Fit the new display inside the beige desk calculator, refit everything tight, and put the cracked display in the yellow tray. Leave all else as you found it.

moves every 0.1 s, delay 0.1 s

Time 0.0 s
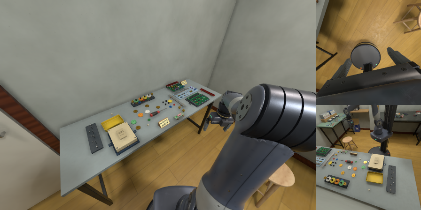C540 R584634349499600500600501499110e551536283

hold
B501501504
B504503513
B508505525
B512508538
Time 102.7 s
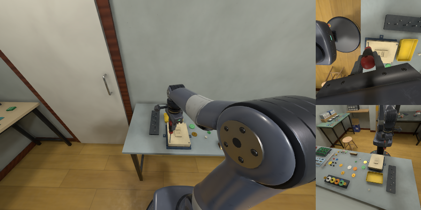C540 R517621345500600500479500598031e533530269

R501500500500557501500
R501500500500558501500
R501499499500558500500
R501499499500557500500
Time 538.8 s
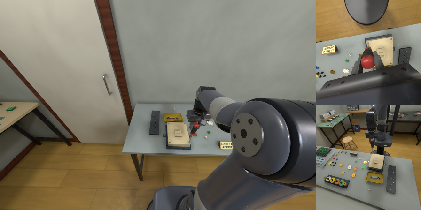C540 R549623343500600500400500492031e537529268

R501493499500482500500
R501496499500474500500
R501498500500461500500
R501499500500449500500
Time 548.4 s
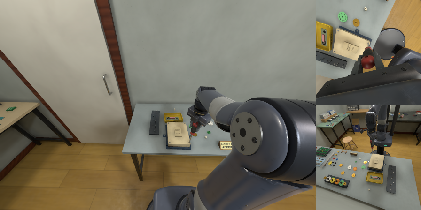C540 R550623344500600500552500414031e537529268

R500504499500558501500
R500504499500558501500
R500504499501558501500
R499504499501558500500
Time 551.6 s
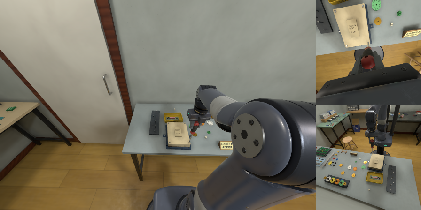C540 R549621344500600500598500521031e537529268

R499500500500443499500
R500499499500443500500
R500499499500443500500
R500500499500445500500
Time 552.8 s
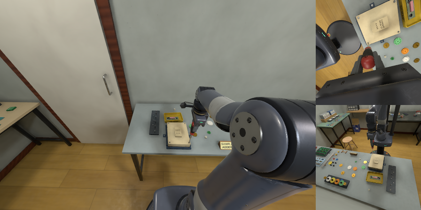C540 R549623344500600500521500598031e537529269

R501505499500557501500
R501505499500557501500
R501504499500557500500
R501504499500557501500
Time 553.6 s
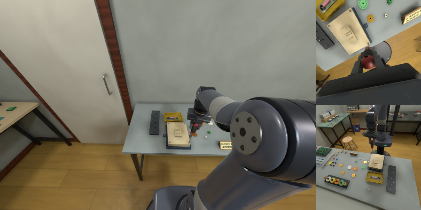C540 R550623344500600500594500466031e537529269

R501504498501557501500
R500504499500558501500
R500504499500558501500
R500504499500554501500
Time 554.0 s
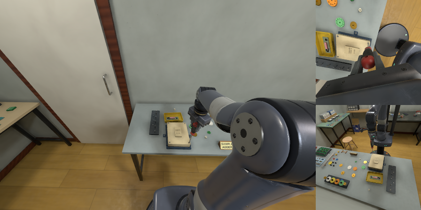C540 R550623344500600500536500407031e537529268

R500504499500534501500
R500504500500514500500
hold
hold
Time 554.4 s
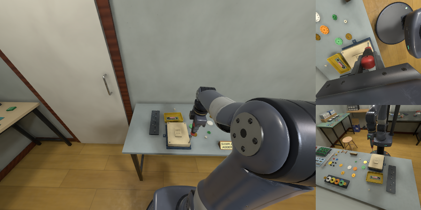C540 R549623343500600500487500401031e537529268

R501503500500497500500
R501500500500493500500
R500496500500494500500
R501490500500495499500
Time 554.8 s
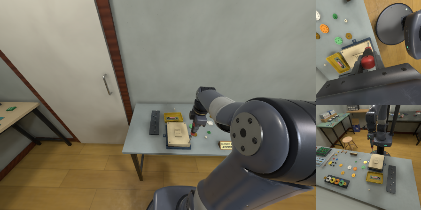C540 R549623344500600500492500400031e537529268

R504483504499492497500
R507480508497486495500
R513485513495480492500
R520493517493475490500
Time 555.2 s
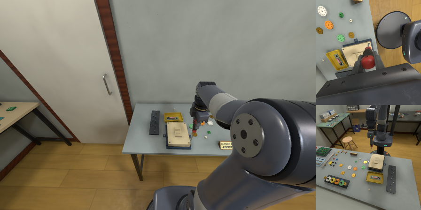C540 R551617345505600498506498400031e537529268

R524499518492474490500
R524502518492473491500
R525503517491473491500
R525504517490473491500
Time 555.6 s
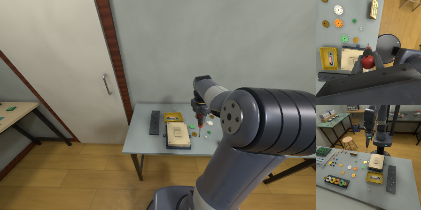C540 R561615353521597491543483411031e538531279

R525505517488473491500
R525505517487473492500
R526506516487473492500
R527506515486473492500
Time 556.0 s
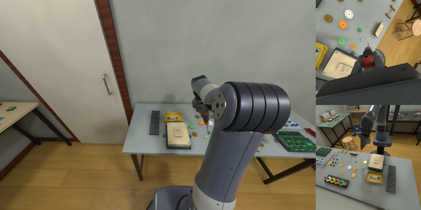C540 R572617360537592486571462440031e540535290

R527507514484473493500
R527508514483474493500
R527508514483474493500
R528508513482474494500
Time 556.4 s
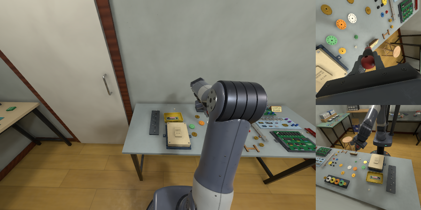C540 R584621367553583484582445483031e542539300

R528508512481474494500
R529509512480474494500
R529510511479475494500
R530510510478476494500
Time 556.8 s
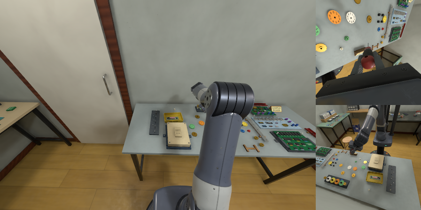C540 R596625373566574485574441533031e544545308

R530511509477476493500
R530514509477476494500
R529519508476477494500
R528524506476478494500
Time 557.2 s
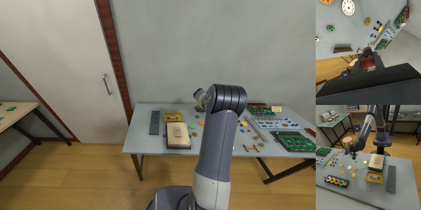C540 R610631377577562487549455575031e549551315

R523531503476478494500
R516536501477480494500
R509536499480484495500
R504531497485488496500
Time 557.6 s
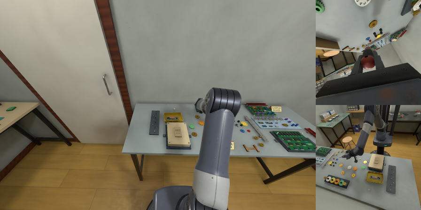C540 R620644380585551493518485597031e553559322

R501522497491492498500
R500513498496496499500
R500505498
hold
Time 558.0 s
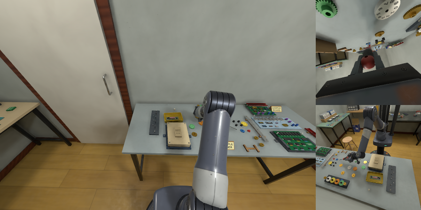C540 R621654379588547496504500600031e555564327

R500499499
hold
R500499499500500500505
R499501499
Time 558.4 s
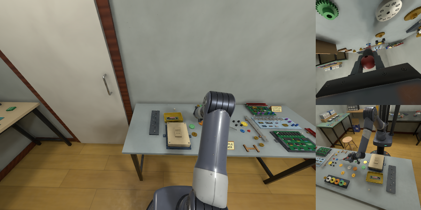C540 R621655379588547496504500600031e555565327

R499504499
R497509499
R495513498
R493519498500501501505
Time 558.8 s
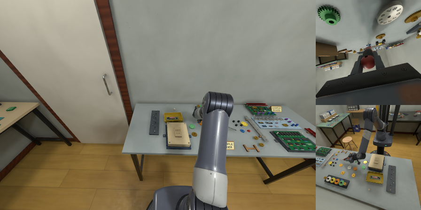C540 R620658379589546496504500600031e555566328

R494521499500501501505
R494521499500500501500
R495520499
R496518499
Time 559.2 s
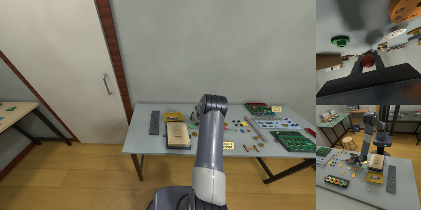C540 R618667379589546496505500600032e554571332

R497514500
R499509500500500502500
R500505499
hold
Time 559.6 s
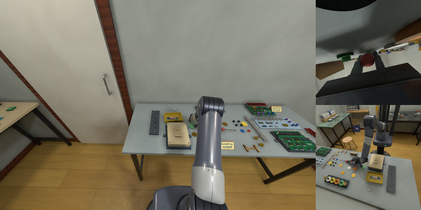C540 R617672379588547495505500600032e554576335

R500501499500500501523
hold
R500501499
hold
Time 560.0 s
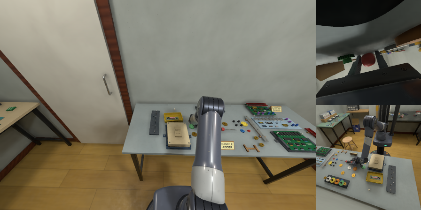C540 R617673379588547495505500600046e554576335

hold
hold
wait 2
R499496499
R498491499
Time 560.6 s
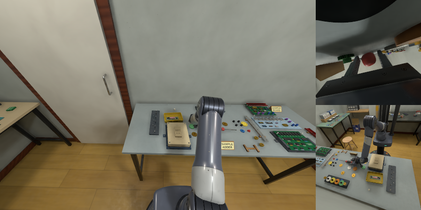C540 R617673379588547496505500600055e554576335

R495484499
R493478499
R493472497
R495469494
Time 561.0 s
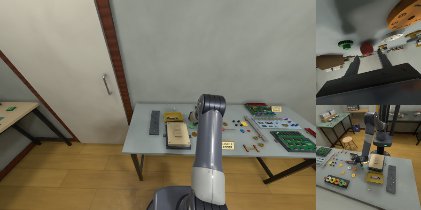C540 R614665379588547496505500600055e552571332

R498465491
R499464489
R500463489
R500466490
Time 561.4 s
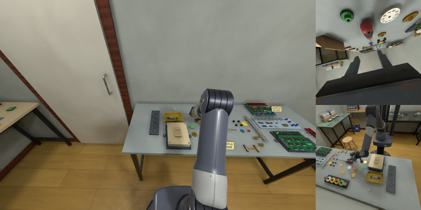C540 R613650375588548496505500600055e550560324

R500474492
R500484495
R500492497
hold
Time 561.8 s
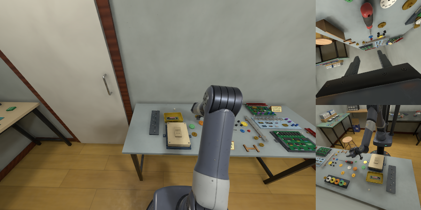C540 R613640373588548496505500600055e549553317

hold
hold
hold
hold
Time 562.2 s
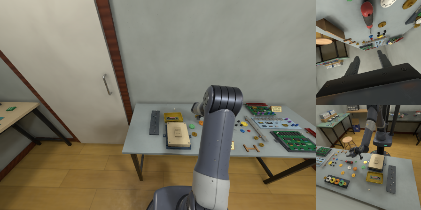C540 R613640372588548495505500600055e549553317

hold
hold
hold
hold
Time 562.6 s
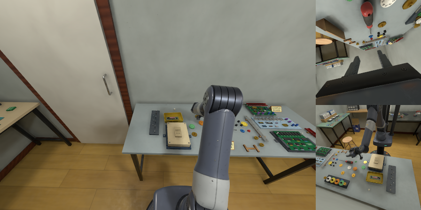C540 R613640372588548495505500600055e549553317

done
